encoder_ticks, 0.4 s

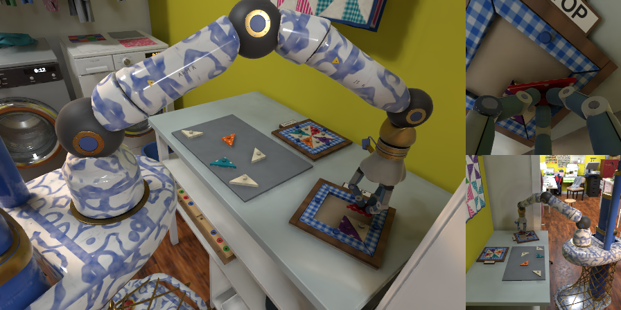R joints 40 55 -25 67 22 61 19, 416 -473 60, 1 -1 -100, 10 -100 1, 9, tips 0 -13 146, 11 6 146, -11 6 146. Torso joints 505. Base. Camera -168 -445 520, 70 43 -57, 55 -83 4
2501,2671,1769,2814,2304,2747,2264,9,0,-13,146,11,6,146,-11,6,146,505,0,0,2048

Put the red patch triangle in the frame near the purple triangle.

2509,2687,1772,2793,2306,2762,2267,0,0,-8,144,5,3,143,-5,3,143,505,0,0,2048
